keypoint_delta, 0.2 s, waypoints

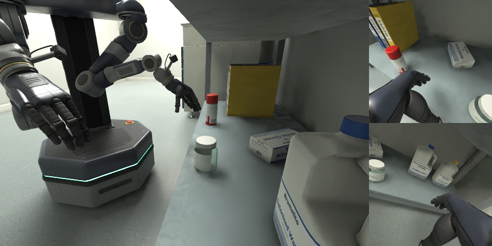R -252 155 343, 13 99 4, 85 -9 -51, 96, tips 15 -12 123, 21 106 124, 4 106 125, -13 107 122, -28 104 102. L 13 204 698, 22 86 -45, -77 -13 -62, 96, tips 15 12 123, 21 -106 124, 4 -106 125, -13 -107 122, -28 -104 102. Camera 374, -1 36 93, 100 1 0

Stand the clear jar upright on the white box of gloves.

R495500495501500499498499495 L513513479489495496508488470
